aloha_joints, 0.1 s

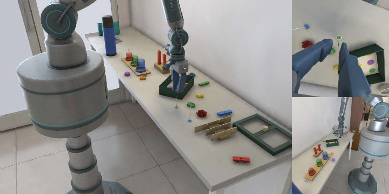R joints 9 47 118 0 14 -15, 485 -75 104, 0 0 -100, -10 100 0, 20. Torso joints 377. Base. Camera 35 -1042 685, 25 82 -51, 95 -32 -4
[0.165, 0.826, 2.062, 0.005, 0.249, -0.268, 0.22, 0.377, 0.000, 0.000, 0.000]

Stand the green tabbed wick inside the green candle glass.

[0.166, 0.884, 2.045, 0.006, 0.207, -0.271, 0.22, 0.377, 0.000, 0.000, 0.000]
